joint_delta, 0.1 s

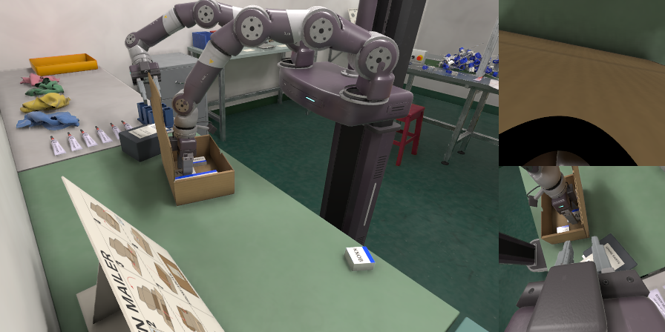R joints 21 79 -12 53 -136 -88 57, 582 -225 199, -4 77 -64, 100 0 -7, 36. L joints -24 67 10 67 -4 30 28, 533 -16 24, 10 0 -100, -1 -100 0, 68. Torso joints 743. Base. Camera 678 839 545, -34 -79 -51, -92 38 2

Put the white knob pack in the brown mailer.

R500499500501500500500500 L505455484515524567473500 B500500500
